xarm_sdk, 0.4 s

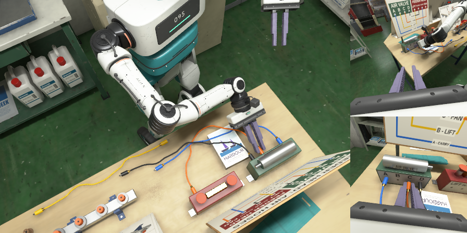R 600 -52 50, 76 -22 -62, -27 -96 1, 13. L 401 266 199, 59 -59 -55, -71 -70 -1, 24. Base. Camera 689 -480 1136, -34 25 -91, 70 71 -7
right.set_servo_cartesian([599.7, -52.4, 49.5, 179.4, -52.0, -15.3])
right.set_gripper_position(89)
left.set_servo_cartesian([401.4, 266.5, 199.3, -179.4, -56.6, -45.7])
left.set_gripper_position(159)
base.move(0.0, 0.0, 0.0)

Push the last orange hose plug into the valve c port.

right.set_servo_cartesian([613.4, -55.9, 51.6, 179.6, -52.5, -15.5])
right.set_gripper_position(3)
left.set_servo_cartesian([401.9, 266.5, 199.0, -179.5, -56.6, -45.6])
base.move(0.1, 0.0, 0.0)
